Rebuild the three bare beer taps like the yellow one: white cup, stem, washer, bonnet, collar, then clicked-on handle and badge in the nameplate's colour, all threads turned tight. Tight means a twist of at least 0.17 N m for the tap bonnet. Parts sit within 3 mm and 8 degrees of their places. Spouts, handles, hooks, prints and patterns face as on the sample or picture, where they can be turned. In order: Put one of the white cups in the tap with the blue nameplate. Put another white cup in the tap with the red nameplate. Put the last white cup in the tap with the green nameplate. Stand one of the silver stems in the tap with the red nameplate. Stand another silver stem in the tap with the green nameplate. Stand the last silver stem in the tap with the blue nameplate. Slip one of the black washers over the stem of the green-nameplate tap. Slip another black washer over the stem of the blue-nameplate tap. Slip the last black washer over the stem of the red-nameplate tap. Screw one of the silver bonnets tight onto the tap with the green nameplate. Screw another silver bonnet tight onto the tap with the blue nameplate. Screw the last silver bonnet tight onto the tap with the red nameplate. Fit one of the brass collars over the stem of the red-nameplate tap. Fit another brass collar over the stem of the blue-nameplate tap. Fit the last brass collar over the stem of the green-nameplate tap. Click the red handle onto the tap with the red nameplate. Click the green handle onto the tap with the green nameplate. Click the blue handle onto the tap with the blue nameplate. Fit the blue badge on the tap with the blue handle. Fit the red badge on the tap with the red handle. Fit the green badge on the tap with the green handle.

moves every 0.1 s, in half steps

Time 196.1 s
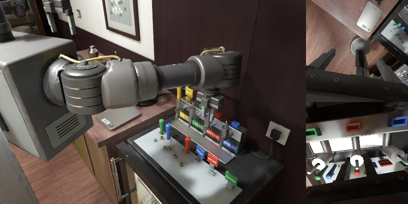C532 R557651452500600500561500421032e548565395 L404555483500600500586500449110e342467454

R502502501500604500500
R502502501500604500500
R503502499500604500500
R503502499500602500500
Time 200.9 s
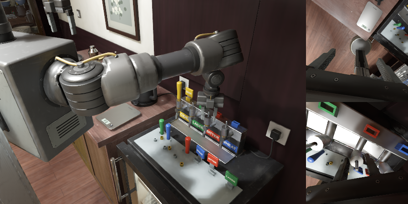C532 R557652452500600500599500485041e546552399 L404555483500600500586500449110e342467454

R500500500500388500500e499500502
R499498502500388500500e499500502
R498500499500390500500e500500500
R500500500500390500500e500506500
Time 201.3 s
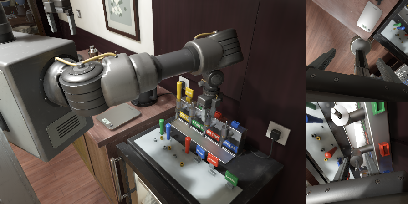C532 R557652452500600500579500561041e546552399 L404555483500600500586500449110e342467454

R500500500500420500500
R501500498500464500500
hold
hold
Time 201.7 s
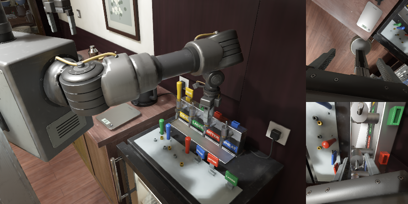C532 R557652451500600500561500579041e546553399 L404555483500600500586500449110e342467454

R499498502500500500487
hold
R500500500
R500500500500502500500
